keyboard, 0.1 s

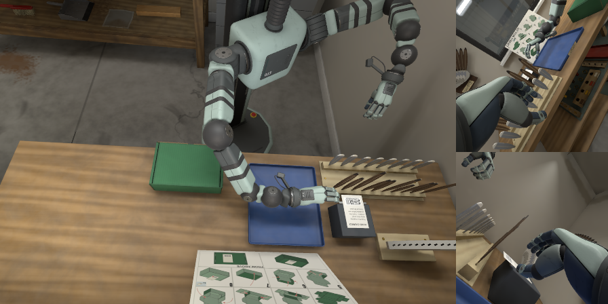R 397 750 187, 83 55 1, 55 -83 -1, 35, tips 12 15 104, 17 63 106, 3 63 105, -10 64 102. L 570 680 491, -4 99 -13, 32 14 94, 30, tips 12 -18 104, 18 -61 105, 3 -61 105, -10 -62 102. Base. Camera 1687, 7 91 41, 100 -7 0

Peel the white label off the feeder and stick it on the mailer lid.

R> d11 f9
